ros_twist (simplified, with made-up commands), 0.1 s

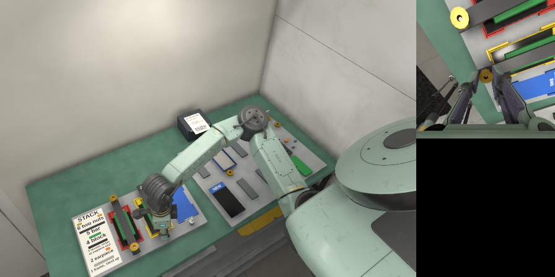R 510 322 67, 0 0 -100, 91 -41 0, 26. Base. Camera 62 479 1021, 56 -39 -73, -53 -84 4

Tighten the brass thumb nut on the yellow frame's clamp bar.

twist: {linear: {x: 0.004, y: 0.000, z: 0.000}, angular: {x: 0.00, y: 0.01, z: -2.08}}
gripper: {position: 0.024}
cmd_vel: {linear: {x: 0.000, y: 0.000}, angular: {z: 0.00}}
